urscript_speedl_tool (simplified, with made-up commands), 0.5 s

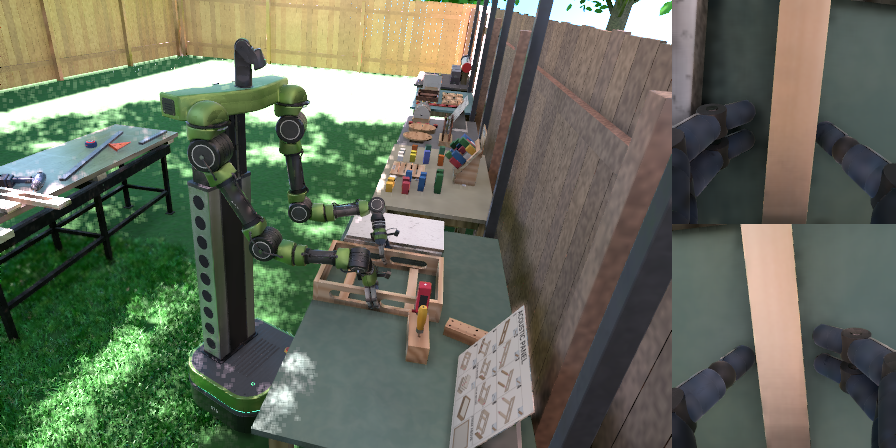R 214 1045 1395, 30 95 -7, -23 0 -97, 41, tips 0 -30 145, 12 28 147, -12 29 147. L 284 1044 1712, 30 95 -7, -22 0 -98, 41, tips 0 30 146, 12 -28 147, -12 -28 147. Base. Camera 1867, 3 46 89, 100 -6 0

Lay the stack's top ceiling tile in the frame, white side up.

right: speedl(in_tool([0.001, 0.001, -0.044, 0.00, 0.00, 0.00]), a=5)
right: rq_move(171)
right: set_thumb([0.000, 0.000, 0.000])
right: set_index([0.000, 0.000, 0.000])
right: set_middle([0.000, 0.000, 0.000])
left: speedl(in_tool([-0.001, -0.001, -0.044, 0.00, 0.00, 0.00]), a=5)
left: rq_move(171)
left: set_thumb([0.000, 0.000, 0.000])
left: set_index([0.000, 0.000, 0.000])
left: set_middle([0.000, 0.000, 0.000])
set_base([0.000, 0.000, 0.000])
